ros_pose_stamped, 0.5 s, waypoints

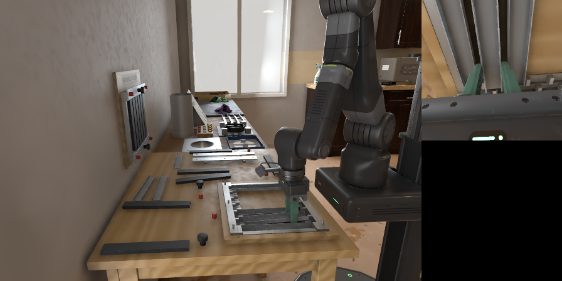R 347 146 26, -6 0 -100, 0 -100 0, 29. Base. Camera 592 824 464, -2 -96 -29, -100 3 -3
pose: {position: {x: 0.3467, y: 0.1458, z: 0.0261}, orientation: {x: 1.000, y: 0.001, z: -0.029, w: 0.001}}
gripper: {position: 0.0290}
base: {forward: 0.0000, left: 0.0000, turn_left: 0.000}

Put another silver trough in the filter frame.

pose: {position: {x: 0.3451, y: 0.1464, z: 0.0174}, orientation: {x: 1.000, y: 0.002, z: -0.002, w: 0.001}}
gripper: {position: 0.0005}
base: {forward: 0.0000, left: 0.0001, turn_left: 0.000}
